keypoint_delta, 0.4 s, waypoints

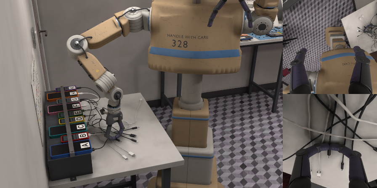R -137 870 1288, -1 100 -6, 66 5 75, 0, tips 0 -9 130, 0 7 130. L 328 311 1220, 0 100 0, -99 0 15, 126, tips 0 75 146, 0 -74 147. Base. Camera 870, -1 44 90, 100 2 0

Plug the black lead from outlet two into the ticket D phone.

R499501501t500504498i500493496 L500500500 B500500500
